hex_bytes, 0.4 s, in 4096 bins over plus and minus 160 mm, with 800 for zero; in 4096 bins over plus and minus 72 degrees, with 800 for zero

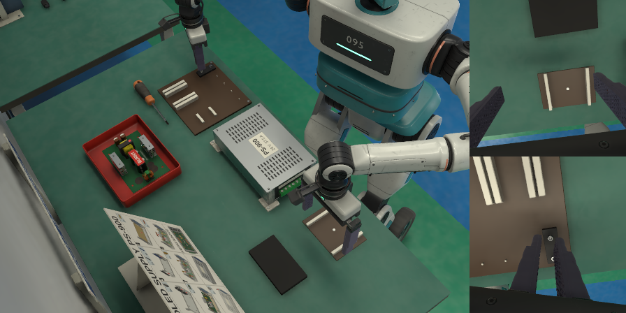R -205 1207 1225, 0 100 -1, -29 1 96, 18. L 123 1099 576, 0 100 0, -56 0 83, 128. Base. Camera 1267, -6 81 58, 100 8 0

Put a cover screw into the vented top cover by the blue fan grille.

80282284B7F97FB804DB2800800800800800800000800800800
